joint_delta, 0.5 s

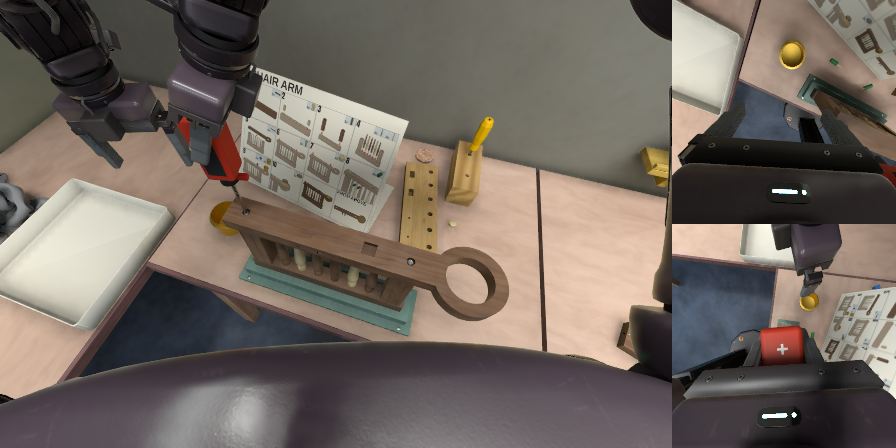R joints 120 9 -87 94 -67 25 107, 413 153 426, 6 42 -90, 99 -15 0, 42. L joints 141 47 -135 104 -79 30 136, 475 294 334, 0 0 -100, 0 -100 0, 110. Torso joints 809. Base. Camera 124 -1 685, 51 -2 -86, -4 -100 0

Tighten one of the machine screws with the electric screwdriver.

R506493500491495505498490 B500500500
